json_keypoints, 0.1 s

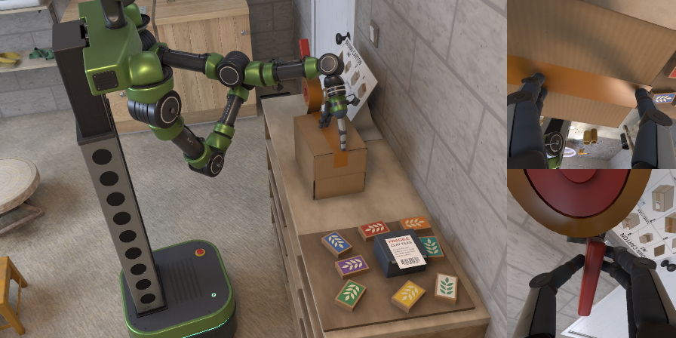R 661 5 337, 99 -11 -8, 2 69 -72, 17, tips 0 -16 145, 12 20 147, -12 15 146. L 644 -265 207, -10 1 -100, 2 -100 -1, 126, tips 0 75 145, 12 -74 147, -12 -74 147. Base. Camera 25 -1567 1193, 19 77 -61, 95 -30 -8
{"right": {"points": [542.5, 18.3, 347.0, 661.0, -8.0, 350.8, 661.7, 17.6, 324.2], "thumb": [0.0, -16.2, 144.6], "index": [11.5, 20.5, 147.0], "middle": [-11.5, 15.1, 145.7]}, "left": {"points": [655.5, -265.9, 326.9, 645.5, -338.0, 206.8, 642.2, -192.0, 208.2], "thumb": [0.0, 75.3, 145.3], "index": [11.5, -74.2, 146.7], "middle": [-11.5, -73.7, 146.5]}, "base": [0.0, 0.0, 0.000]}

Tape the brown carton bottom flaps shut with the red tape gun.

{"right": {"points": [542.3, 10.6, 350.5, 660.9, -10.4, 348.2, 661.4, 4.7, 333.1], "thumb": [0.0, 1.0, 137.5], "index": [11.5, -3.7, 135.9], "middle": [-11.5, 0.1, 139.7]}, "left": {"points": [655.4, -265.5, 321.9, 644.6, -332.4, 201.4, 641.8, -195.1, 203.7], "thumb": [0.0, 72.1, 146.5], "index": [11.5, -71.4, 148.2], "middle": [-11.5, -73.3, 146.7]}, "base": [0.0, -0.1, -0.001]}
